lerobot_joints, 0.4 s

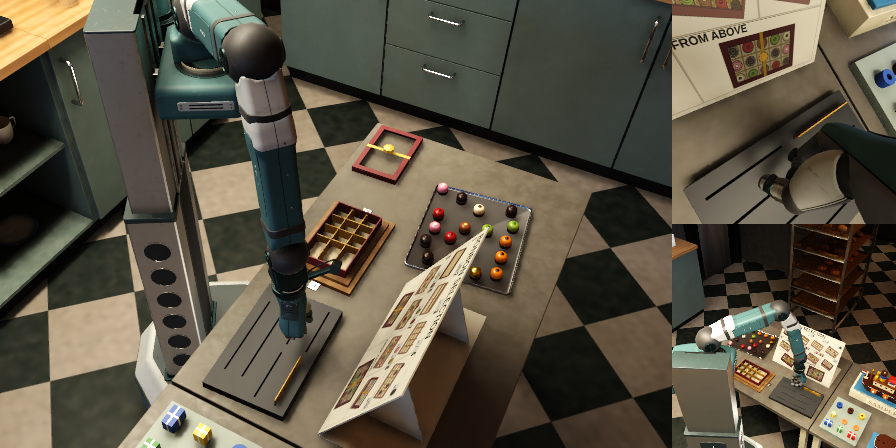R joints 70 68 98 15 33, 234 -397 69, 13 59 -80, -18 -78 -60, 0, tips 31 46 122, 20 38 69, 5 48 120. Torso joints 860. Base. Camera 228 -1265 1231, 6 70 -71, 100 -6 2
{"j1.pos": 70.4, "j2.pos": 67.6, "j3.pos": 98.0, "j4.pos": 14.5, "j5.pos": 32.5, "grip.pos": 0, "thumb_x.pos": 30.9, "thumb_y.pos": 46.5, "thumb_z.pos": 121.7, "index_x.pos": 20.0, "index_y.pos": 38.4, "index_z.pos": 68.6, "middle_x.pos": 4.7, "middle_y.pos": 48.3, "middle_z.pos": 120.1, "t1.pos": 859.8, "forward.pos": 0.0, "left.pos": 0.0, "turn_left.pos": 0.0}

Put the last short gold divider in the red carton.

{"j1.pos": 76.8, "j2.pos": 73.2, "j3.pos": 82.3, "j4.pos": 24.3, "j5.pos": 42.0, "grip.pos": 0, "thumb_x.pos": 31.7, "thumb_y.pos": 47.3, "thumb_z.pos": 120.9, "index_x.pos": 20.0, "index_y.pos": 37.5, "index_z.pos": 68.6, "middle_x.pos": 5.0, "middle_y.pos": 47.6, "middle_z.pos": 120.1, "t1.pos": 859.8, "forward.pos": 0.2, "left.pos": 0.0, "turn_left.pos": 0.0}
